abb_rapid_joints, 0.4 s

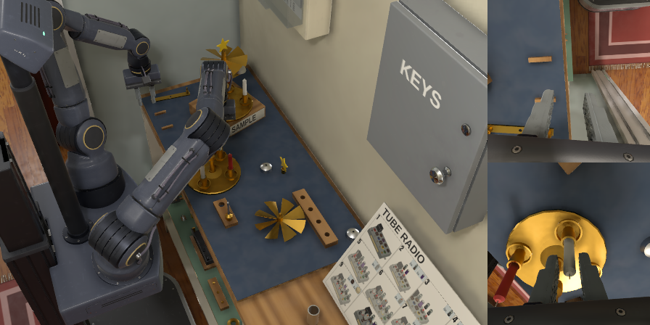R joints -28 70 35 59 -48 89 -3, 453 145 114, -7 -17 -98, 93 -36 -1, 22. L joints 29 -1 0 121 -22 52 -115, 295 383 137, 0 -1 -100, -99 15 0, 32. Torso joints 498. Base. Camera 34 -1103 1386, 26 64 -73, 92 -40 -3
T_ROB_R: MoveAbsJ [-28.3,70.4,35.2,58.8,-48.0,89.4,-3.3], vmax, fine, tool0;
T_ROB_R: g_MoveTo 21.7;
T_ROB_L: MoveAbsJ [28.5,-0.6,0.0,120.8,-22.1,52.1,-114.6], vmax, fine, tool0;
T_ROB_L: g_MoveTo 32.1;
Set_torso [497.9];
Set_base [0.0,0.0,0.0];

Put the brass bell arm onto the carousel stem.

T_ROB_R: MoveAbsJ [-29.2,67.4,35.7,57.0,-46.4,93.3,-4.6], vmax, fine, tool0;
T_ROB_L: MoveAbsJ [29.6,5.8,-2.1,114.3,-21.5,50.8,-95.6], vmax, fine, tool0;
